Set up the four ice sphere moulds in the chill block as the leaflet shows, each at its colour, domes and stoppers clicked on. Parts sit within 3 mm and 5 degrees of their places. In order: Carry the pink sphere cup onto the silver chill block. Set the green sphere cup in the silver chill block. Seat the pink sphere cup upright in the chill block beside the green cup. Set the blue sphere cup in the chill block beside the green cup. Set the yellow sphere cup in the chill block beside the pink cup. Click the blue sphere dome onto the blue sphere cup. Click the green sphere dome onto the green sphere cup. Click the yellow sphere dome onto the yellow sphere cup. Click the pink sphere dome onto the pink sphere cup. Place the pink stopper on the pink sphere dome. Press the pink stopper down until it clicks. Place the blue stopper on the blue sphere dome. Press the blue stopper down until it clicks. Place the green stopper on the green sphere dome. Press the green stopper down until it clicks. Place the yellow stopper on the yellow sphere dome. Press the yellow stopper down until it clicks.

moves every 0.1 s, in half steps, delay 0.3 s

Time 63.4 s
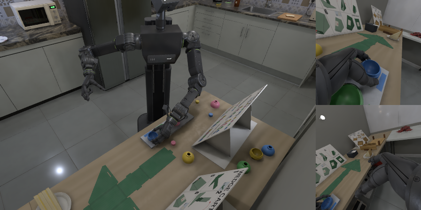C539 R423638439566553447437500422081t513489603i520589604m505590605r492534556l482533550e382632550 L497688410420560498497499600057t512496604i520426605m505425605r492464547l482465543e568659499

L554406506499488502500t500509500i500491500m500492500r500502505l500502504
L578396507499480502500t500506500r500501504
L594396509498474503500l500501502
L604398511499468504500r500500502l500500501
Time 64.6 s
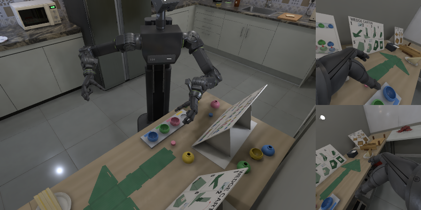C539 R423638439566553447437500422081t513489603i520589604m505590605r492534556l482533550e382633550 L535647411425557467459500591077t512506605i520416605m505416605r492466554l482467549e596653505

L621418511498466503500
L621418511498466503500
L622420509498466503500
L622422509496468502500e540460513
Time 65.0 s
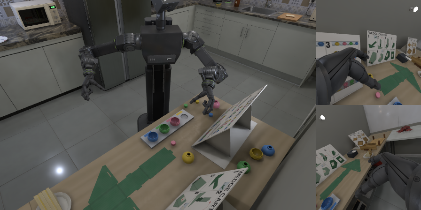C539 R423638439566553447437500422081t513489603i520589604m505590605r492534556l482533550e382633550 L555633411432555452443500582077t512506605i520416605m505416605r492466555l482467550e605649508

L624426508496468502500
L626430507496468502500
L629436506496466502500
L630438505496466502500
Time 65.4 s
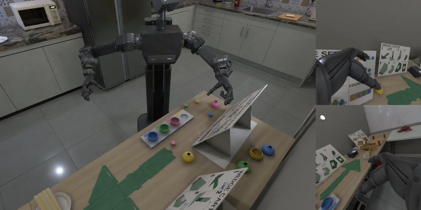C539 R423638439566553447437500422081t513489603i520589604m505590605r492534556l482533550e382633550 L575621412441553439428500570077t512506605i520416605m505416605r492466556l482467550e611643510

L626444504497468501500
L607452503497472501500
L585464503497478501500e515470503
L554476503497484501500
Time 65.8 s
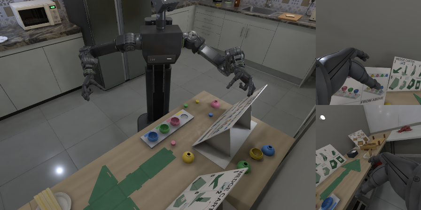C539 R423638439566553447437500422081t513489603i520589604m505590605r492534556l482533550e382633550 L599609411454551427416500554077t512506605i520416605m505416605r492466556l482467550e616637512

L528488502
hold
L503498502
L501498503500500500500
